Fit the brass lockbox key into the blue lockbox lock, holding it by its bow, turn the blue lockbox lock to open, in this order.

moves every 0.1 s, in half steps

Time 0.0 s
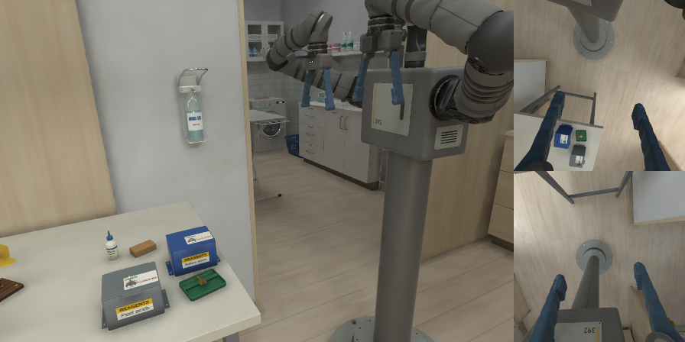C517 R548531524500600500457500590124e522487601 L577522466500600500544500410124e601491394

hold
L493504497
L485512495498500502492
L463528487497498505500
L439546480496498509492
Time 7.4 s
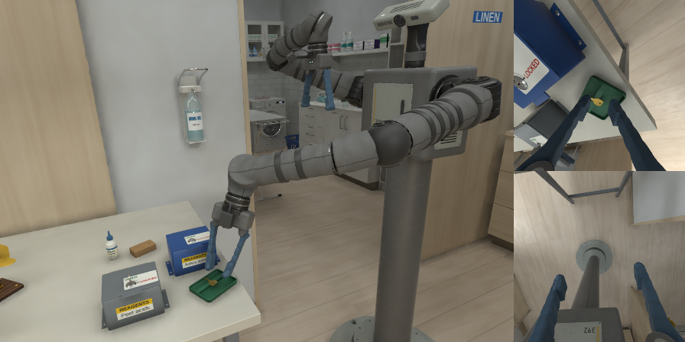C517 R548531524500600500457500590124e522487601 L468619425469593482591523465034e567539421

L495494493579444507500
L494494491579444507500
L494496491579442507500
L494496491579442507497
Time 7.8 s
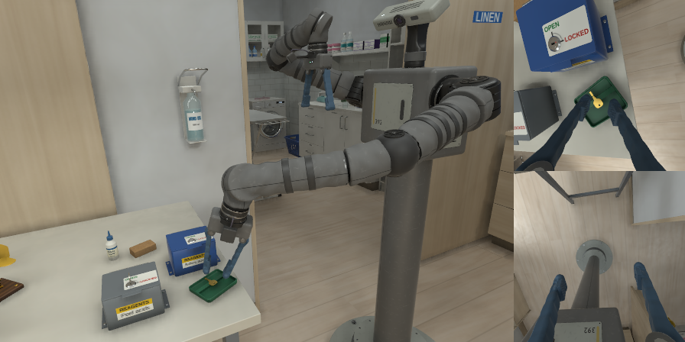C517 R548531524500600500457500590124e522487601 L467618424468594510595532502034e570544417

L495498493579442509500
L495500493579442509500
L495504493579442509500
L495504493577444507500
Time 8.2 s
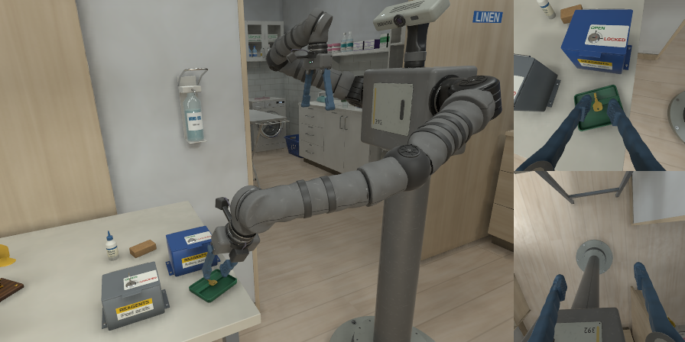C517 R548531524500600500457500590124e522487601 L466618424455580540584522550031e575551414

L496506493569448507500
L497506495560456506500
L497504496546466505500
L497504496531478504500
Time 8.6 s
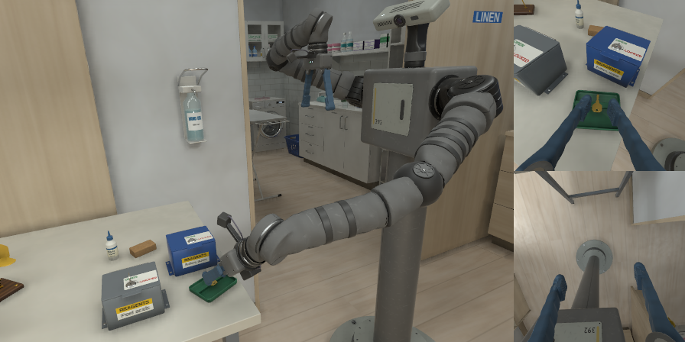C517 R548531524500600500457500590124e522487601 L465619423442563551568503573031e581560412

L498500498517488503500
hold
L500500500
hold
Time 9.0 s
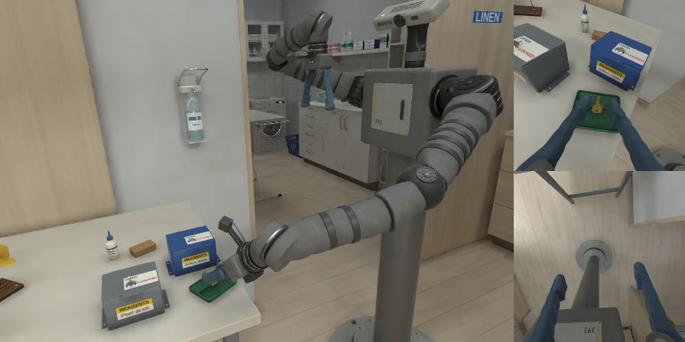C517 R548531524500600500457500590124e522487601 L465619422440560552565500576031e583562412

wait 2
L500502500500500500497
L498504500
L498510500
L498512500
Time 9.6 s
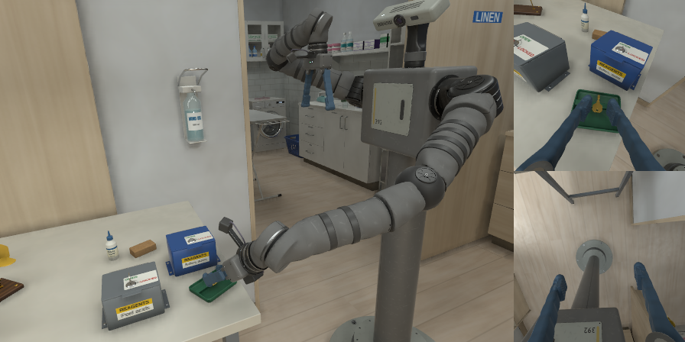C517 R548531524500600500457500590124e522487601 L465619422440560552565500576028e583562412

L498514498
L498516498
L498514500
L498512500
